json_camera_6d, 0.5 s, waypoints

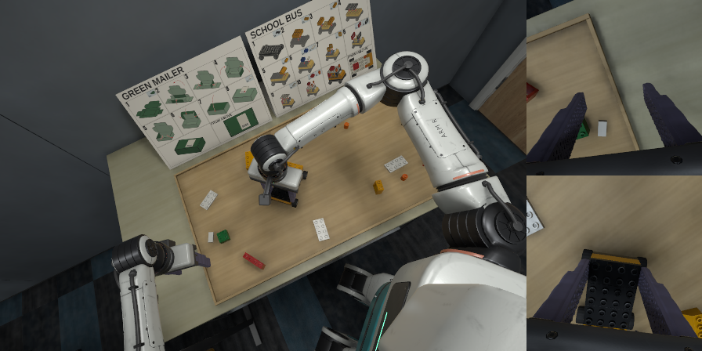R 54 55 787, 17 40 90, -92 -26 29, 63. L -195 250 724, 17 39 90, -96 27 6, 73. Base. Camera 811, -17 -39 -90
{"right": {"position": [0.054, 0.055, 0.787], "rotation": [-0.352, 0.879, -0.322, -0.921, -0.265, 0.285], "gripper": 0.063}, "left": {"position": [-0.195, 0.250, 0.724], "rotation": [0.218, 0.878, -0.425, -0.961, 0.270, 0.064], "gripper": 0.073}, "base": [0.000, 0.000, 0.000]}

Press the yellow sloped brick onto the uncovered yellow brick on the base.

{"right": {"position": [0.053, 0.052, 0.781], "rotation": [-0.352, 0.879, -0.322, -0.921, -0.264, 0.285], "gripper": 0.073}, "left": {"position": [-0.195, 0.249, 0.723], "rotation": [0.218, 0.879, -0.425, -0.961, 0.270, 0.064], "gripper": 0.073}, "base": [0.000, 0.000, 0.000]}
